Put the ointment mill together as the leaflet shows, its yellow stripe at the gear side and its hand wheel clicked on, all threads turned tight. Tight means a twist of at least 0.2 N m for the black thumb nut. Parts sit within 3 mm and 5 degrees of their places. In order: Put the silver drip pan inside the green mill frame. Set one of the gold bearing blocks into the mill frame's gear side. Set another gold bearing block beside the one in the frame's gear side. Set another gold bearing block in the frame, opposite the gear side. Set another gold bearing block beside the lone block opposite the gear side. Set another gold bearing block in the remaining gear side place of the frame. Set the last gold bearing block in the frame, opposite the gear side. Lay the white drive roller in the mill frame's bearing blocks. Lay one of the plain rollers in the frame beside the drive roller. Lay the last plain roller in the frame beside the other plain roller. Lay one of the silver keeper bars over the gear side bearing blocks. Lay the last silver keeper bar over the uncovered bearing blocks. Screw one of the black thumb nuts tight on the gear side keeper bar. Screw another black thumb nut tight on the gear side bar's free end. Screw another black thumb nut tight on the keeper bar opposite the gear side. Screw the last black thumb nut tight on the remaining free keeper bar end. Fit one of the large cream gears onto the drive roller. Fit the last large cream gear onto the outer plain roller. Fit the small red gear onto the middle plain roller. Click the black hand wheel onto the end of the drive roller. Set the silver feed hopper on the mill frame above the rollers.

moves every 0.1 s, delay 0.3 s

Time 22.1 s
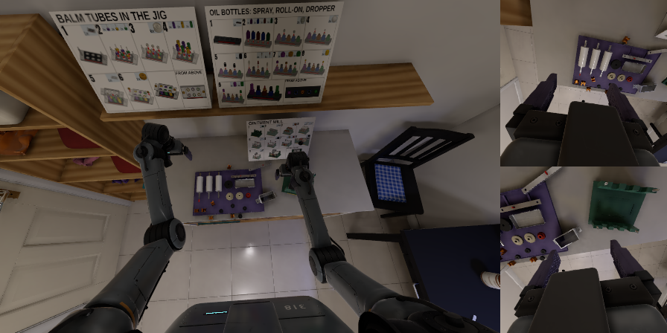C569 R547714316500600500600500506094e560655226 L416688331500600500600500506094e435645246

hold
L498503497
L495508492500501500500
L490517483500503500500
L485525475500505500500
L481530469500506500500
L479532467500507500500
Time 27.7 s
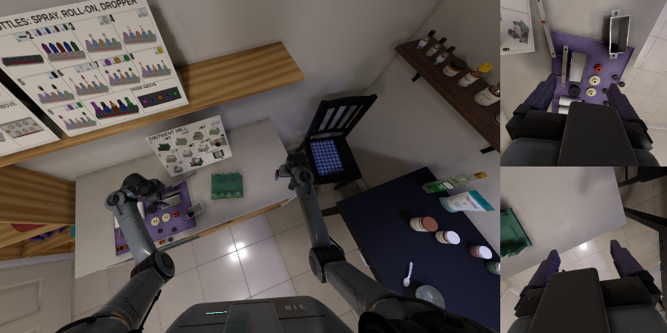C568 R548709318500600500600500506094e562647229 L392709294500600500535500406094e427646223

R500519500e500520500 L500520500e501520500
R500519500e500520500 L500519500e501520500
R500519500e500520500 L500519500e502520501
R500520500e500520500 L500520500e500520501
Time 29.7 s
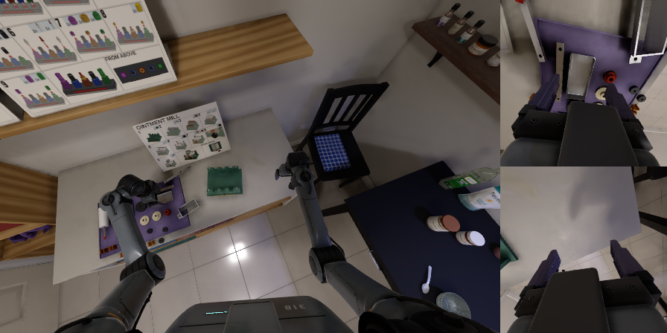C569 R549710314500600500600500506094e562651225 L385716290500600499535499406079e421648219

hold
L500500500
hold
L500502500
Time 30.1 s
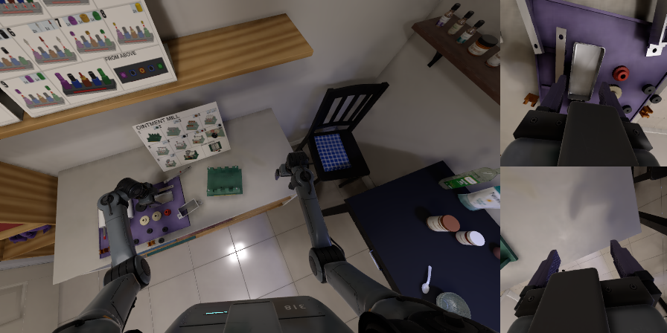C569 R549710314500600500600500506094e562651225 L379722290500600500534499406062e412645217

L500507500
L500513501
L500517501
L500516501
L500514500
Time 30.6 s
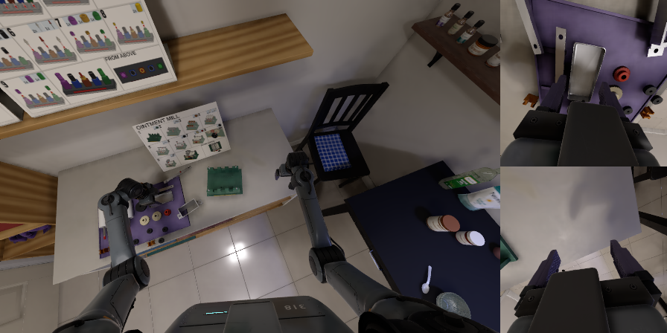C569 R549710314500600500600500506094e562651225 L379724290500600500534500406062e411645216

L501512500
hold
L500502500
hold
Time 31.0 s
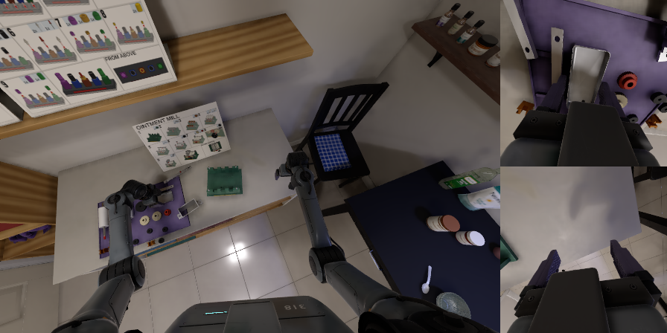C569 R549710314500600500600500506094e562651225 L379731290500600500534500406062e409644217

L500500499500500500497
L500500500500500500497
L500500500
hold
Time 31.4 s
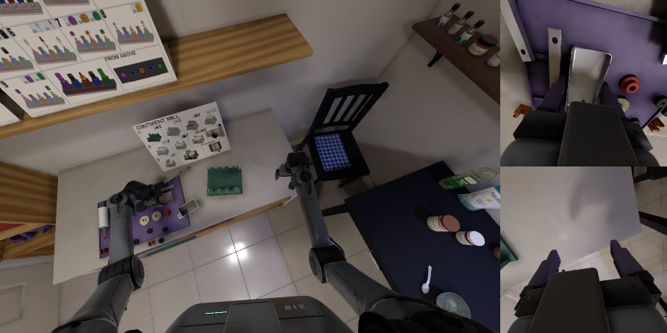C569 R549710314500600500600500506094e562651225 L379732290500600500534500406062e408644217

hold
L500500500500500500497
hold
L500500500500500500497
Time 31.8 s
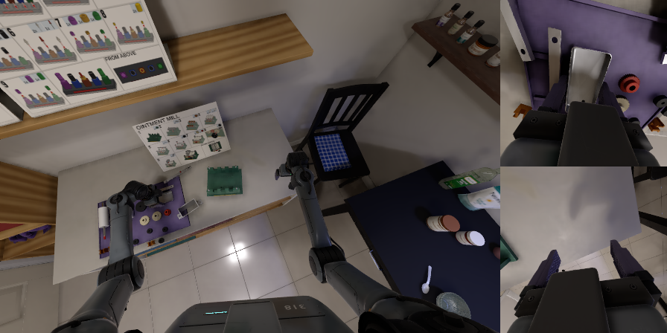C569 R549710314500600500600500506094e562651225 L379732290500600500534500406059e408644217

hold
L500500500500500500497
L500500500500500500497
L500500500500500500497
L500500500500500500497
L500500500500500500497
L500500500500500500497
L500499500500500500497
L500491500500500500497
L502481501500500500497
R500500500 L508470503500501500497
L518463506500502500497
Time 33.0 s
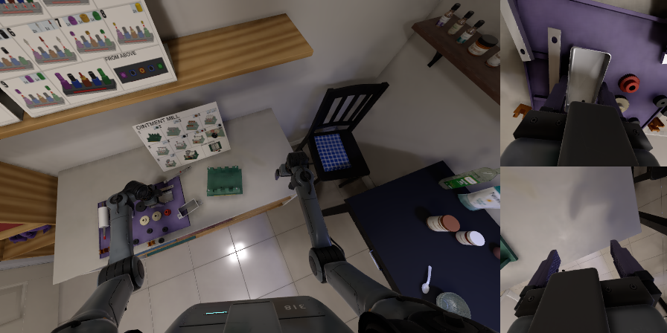C569 R549710314500600500600500506094e562651225 L379732290500600500534500406056e408644217

L533465510500503500497
L546472514500504500497
L553477516500505500497
L555478517499505500497
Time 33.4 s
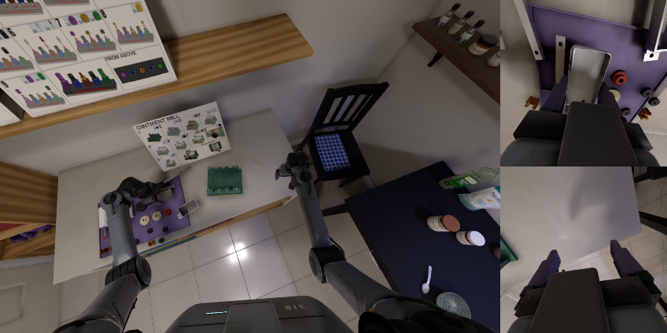C569 R549710314500600500600500506094e562651225 L383720291500600500533500406056e414646217

L556480517499506500497
L557483517500506499497
L557488516500506499497
L557493517500505500500
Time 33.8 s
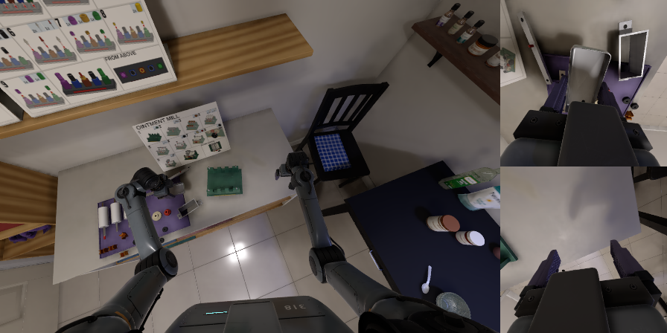C569 R549710314500600500600500506094e562651225 L405709297500600500527500404056e433649223

L558497518500505500500
L559500517500506500500
L558501517500506499497
L555503516500505499497
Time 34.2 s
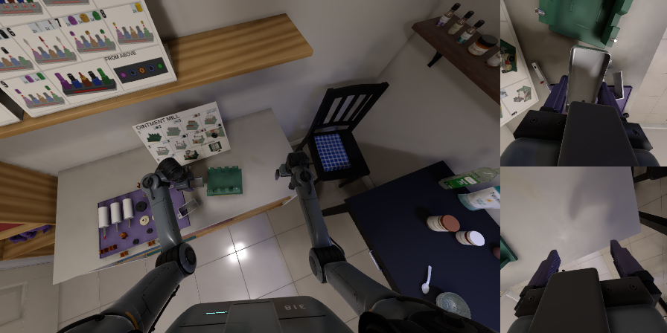C569 R549710314500600500600500506094e562651225 L430703305500600500518500402056e445649226

L545509514500504499497
L533517510500503500497
L517524505500502500500
L507528502
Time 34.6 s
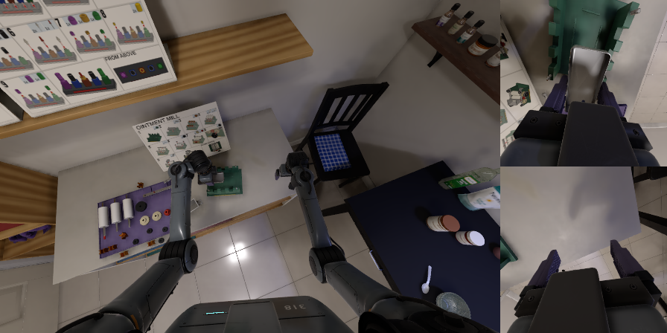C569 R549710314500600500600500506094e562651225 L455704312500600500510500400056e446647231

L501529500
L499527500
L498520500
L499511501
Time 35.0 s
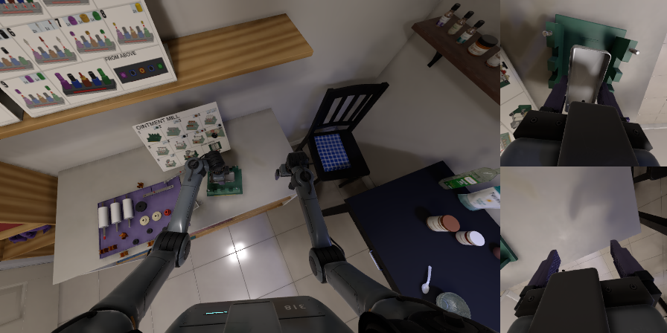C569 R549710314500600500600500506094e562651225 L465714315499600499506499400056e440645237

L500504501
hold
L499500499500500500497
L499500499500500500497
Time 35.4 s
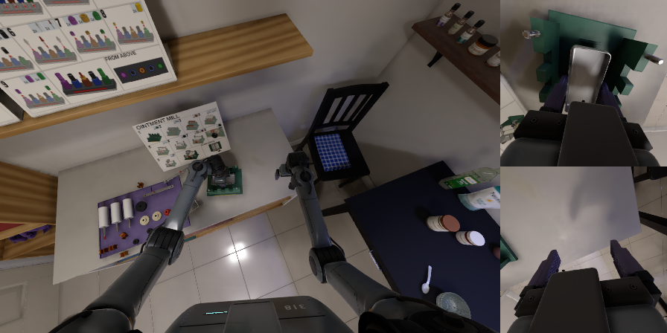C569 R549710314500600500600500506094e562651225 L465723315500600500507500400056e436643239

L500500500500500500497
L500499501500500500497
L500499501500500500497
L500500500500500500497
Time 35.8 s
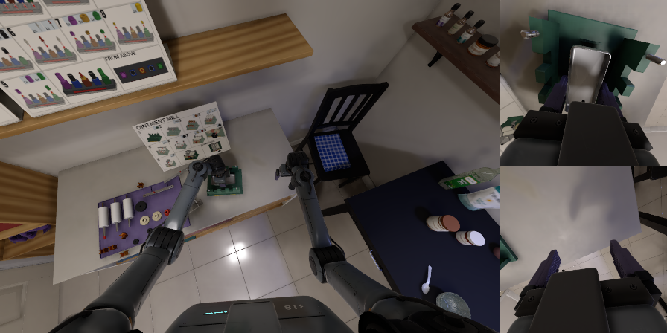C569 R549710314500600500600500506094e562651225 L465723315500600500506500400056e436643239

L500500500500500500497
hold
L500499500500500500497
L500499500500500500497
L501503500500500500497
L501508500500500500497
L500511500
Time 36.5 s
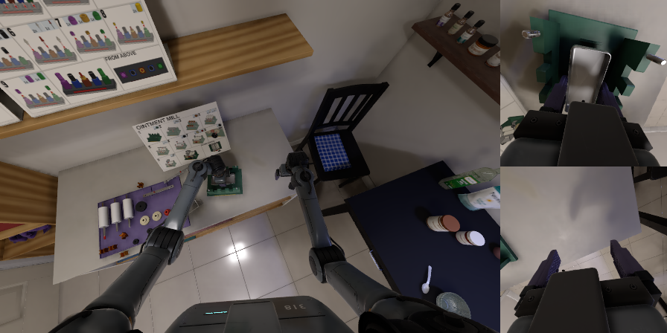C569 R549710314500600500600500506094e562651225 L465723315500600500506500400056e436643239

L500513500
L500512500
L500510500
L500507500500500500512
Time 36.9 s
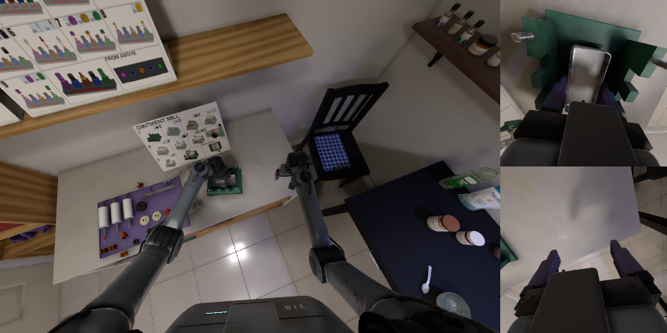C569 R549710314500600500600500506094e562651225 L465727315500600499506499400056e435643240

hold
L500501500
hold
L500500500
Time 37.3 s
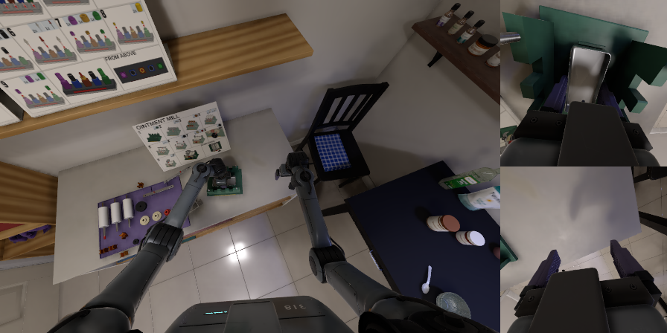C569 R549710314500600500600500506094e562651225 L465731315500600499507499400056e435642241

hold
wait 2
L500491500
L501480500
L501465500
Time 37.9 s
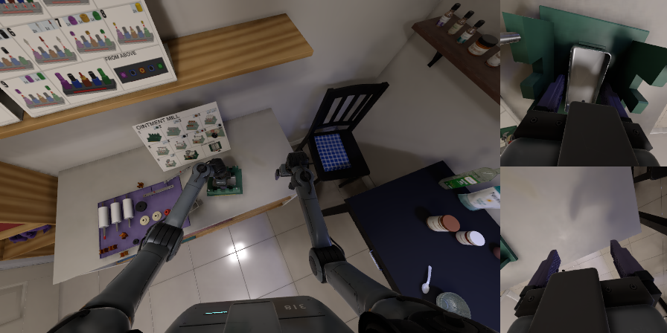C569 R549710314500600500600500506094e562651225 L465731315500600500507500400068e435642241

L500453500
L496454499500499500500
L491463496500496500497
L478477487500488500500
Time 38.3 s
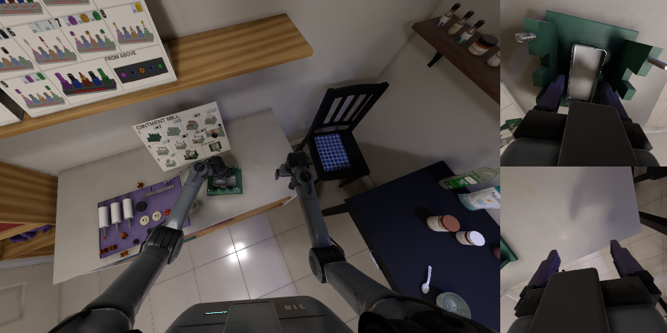C569 R549710314500600500600500506094e562651225 L466722315500600500507500400068e436643239

L465490479499481500500
L455498473499476501500
L449499471500472501500
L447499470500471500497
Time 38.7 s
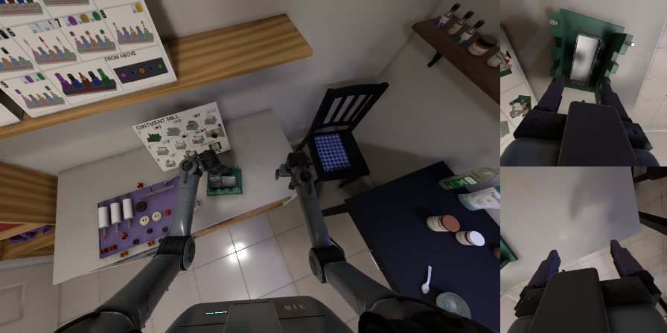C569 R549710314500600500600500506094e562651225 L461706312501600501515501401068e445647232

L447500469499471500500
L448502470499471501497
L448504470500472501500
L447506470500472500497
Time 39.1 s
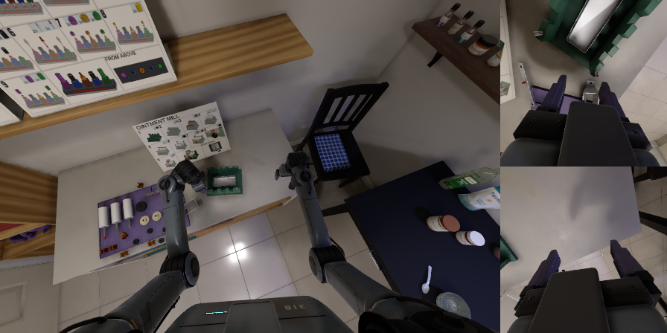C569 R549710314500600500600500506094e562651225 L439705300501600500553500415062e448650218

L448507470500471500500
L448507471500471501497
L447508470500472501500
L448508470500472500497
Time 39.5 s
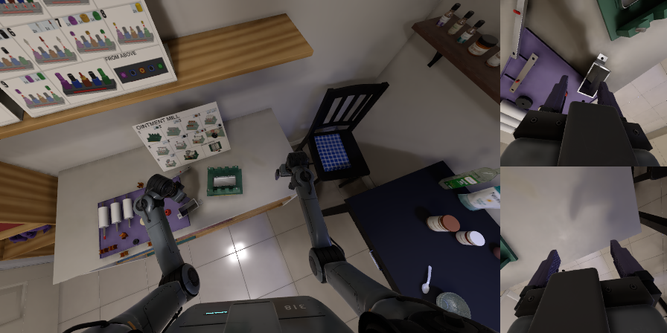C569 R549710314500600500600500506094e562651225 L416706287501600500584499446056e448652209

L448508471500472500500
L448507471500472501497
L448508470500472501500
L448508470500472501497
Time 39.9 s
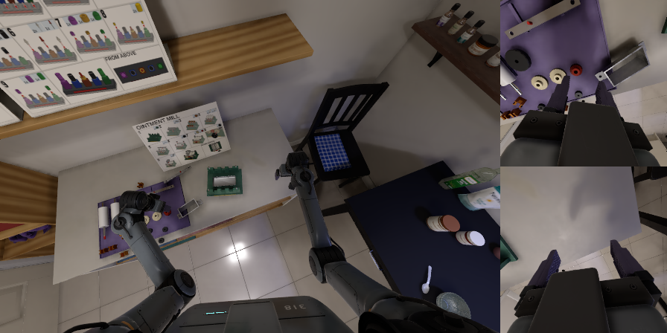C569 R549710314500600500600500506094e562651225 L393710273501600500599499487050e445652206

L448508471500471501500
L448507470499471500497
L449507470499472500500
L453507474500475501497
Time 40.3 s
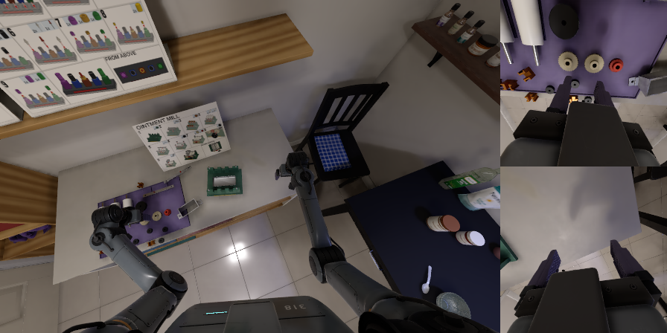C569 R549710314500600500600500506094e562651225 L370714260500600501596500530044e437652205

L461507478500479501500
L476509486500487501500
L489511493500494501500
L498508497
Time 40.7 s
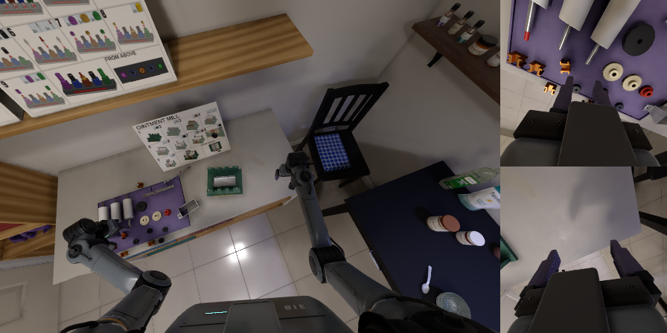C569 R549710314500600500600500506094e562651225 L348717248500600500575500566038e425651206

L500503500
L500500501500500500497
hold
hold
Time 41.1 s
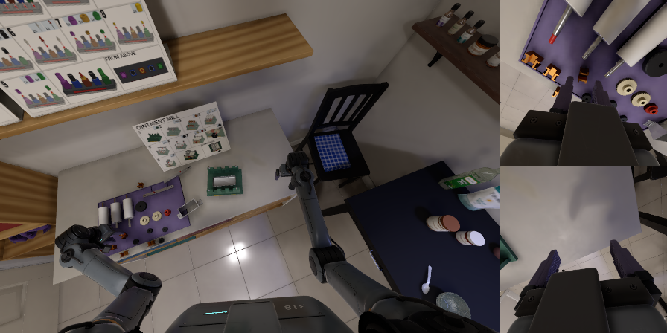C569 R549710314500600500600500506094e562651225 L341721244500600500566500575038e420649205

hold
hold
hold
hold
